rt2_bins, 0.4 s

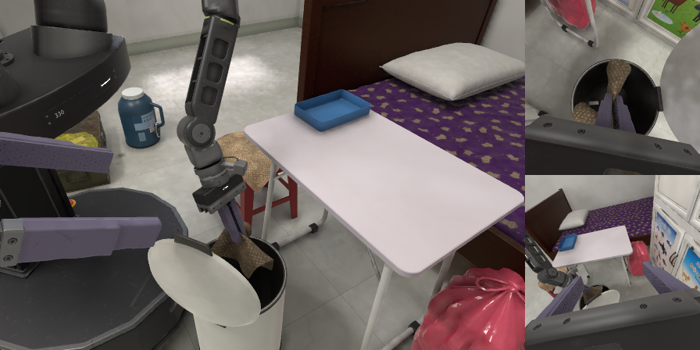R 470 -329 866, 56 67 -50, 77 -64 0, 110. L 470 2 454, 38 -18 -91, -43 -90 0, 6. Camera 656 -536 1082, -18 76 -62, 97 24 1

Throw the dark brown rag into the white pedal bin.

0 128 128 128 128 128 128 0 129 128 128 128 128 128 139
